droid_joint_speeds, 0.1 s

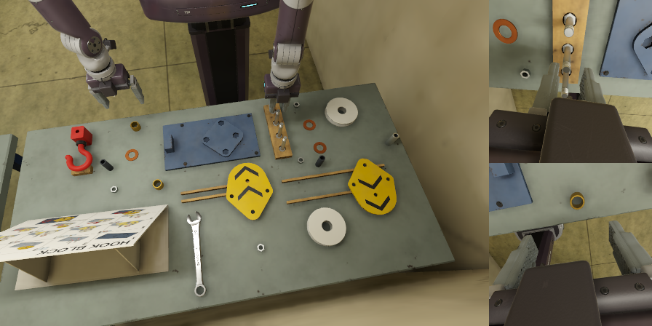R joints 35 29 34 121 0 -4 -35, 267 -333 148, 0 0 -100, 0 -100 0, 94. L joints -12 30 45 102 -1 3 7, 348 128 119, 0 0 -100, -11 -99 0, 30. Torso joints 892. Base. Camera 818 -53 816, -39 6 -92, 17 99 0

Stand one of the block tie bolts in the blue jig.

[0.00, 0.00, 0.00, 0.00, 0.00, 0.00, 0.00, 0.00, 0.09, 0.09, 0.10, -0.02, -0.05, -0.17, -0.04, 0.69, 0.000, 0.000, 0.000, 0.00]
